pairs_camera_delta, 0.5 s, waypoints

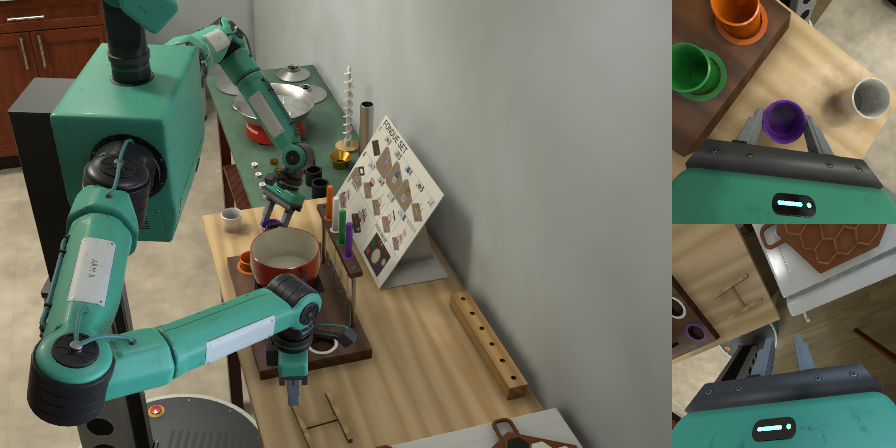R -73 291 1385, -2 81 59, 5 59 -80, 28. L -174 9 2159, -36 90 26, -67 -44 59, 57. Base. Camera 1309, 2 -81 -58

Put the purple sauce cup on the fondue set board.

R: position x=+0 y=+0 z=+0 | L: position x=+0 y=+1 z=+0 rotation rx=-0.1 ry=+0.1 rz=-0.2 grip=-5 | base forward=+0 left=+0 turn_left=+0.0
